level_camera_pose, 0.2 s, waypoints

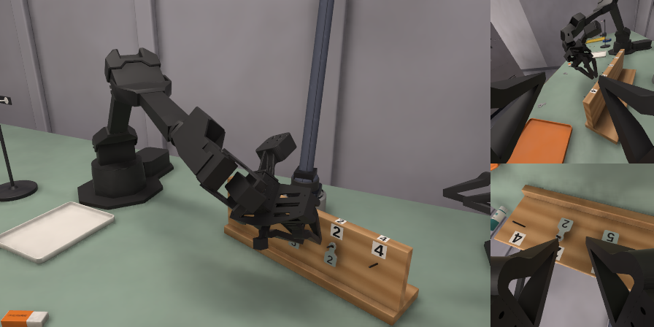R 98 332 534, 67 68 29, -66 38 64, 34. L 277 226 451, -99 9 12, 14 29 95, 66. Camera 438, 0 36 93, 100 0 0
R524583383567568529434538564034 L569557363401509512514529595066

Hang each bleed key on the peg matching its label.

R517582390567567532433537564034
